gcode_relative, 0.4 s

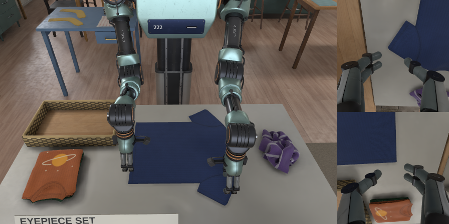R 528 -180 135, 0 0 -100, 100 0 0, 47, tips 0 -33 145, 12 31 146, -12 31 146. L 619 171 136, 0 0 -100, -100 0 0, 47, tips 0 33 145, 12 -31 147, -12 -31 147. Base. Camera 1090 -41 872, -75 1 -66, 1 100 0

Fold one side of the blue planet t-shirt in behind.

T1 G91 G1 X0.2 Y0.0 Z-36.5 A0.0 B0.0 C0.0 S47.0
T2 G91 G1 X-0.7 Y-0.1 Z-36.9 A0.0 B0.0 C0.0 S47.0
